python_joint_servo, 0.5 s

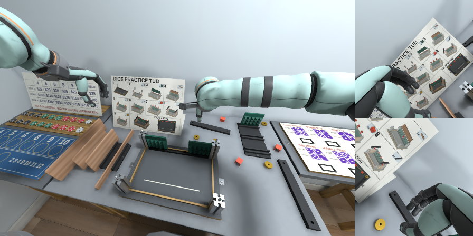R joints 113 37 -92 92 93 -79 107, 565 12 166, -3 1 -100, 100 4 -2, 21, tips 13 22 104, 20 56 105, 5 56 105. L joints 105 109 -66 125 122 -90 71, 430 333 322, 0 0 -100, -100 0 0, 39, tips 13 -13 104, 20 -65 105, 5 -65 105. Torso joints 210. Base. Camera 168 20 519, 73 17 -67, 20 -98 -3
right.servo_j([1.974, 0.645, -1.614, 1.609, 1.632, -1.387, 1.869])
right.gripper.move(0.021)
right.move_thumb(0.013, 0.022, 0.104)
right.move_index(0.020, 0.056, 0.105)
right.move_middle(0.005, 0.056, 0.105)
left.servo_j([1.827, 1.902, -1.155, 2.177, 2.127, -1.565, 1.232])
left.gripper.move(0.039)
left.move_thumb(0.013, -0.013, 0.104)
left.move_index(0.020, -0.065, 0.105)
left.move_middle(0.005, -0.065, 0.105)
torso.move(0.210)
base.move(0.000, 0.000, 0.000)

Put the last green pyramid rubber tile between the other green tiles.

right.servo_j([1.849, 0.868, -1.578, 1.543, 1.587, -1.264, 1.548])
right.gripper.move(0.022)
right.move_index(0.020, 0.057, 0.105)
left.servo_j([1.827, 1.904, -1.155, 2.177, 2.127, -1.565, 1.230])
left.gripper.move(0.040)
left.move_index(0.020, -0.066, 0.105)
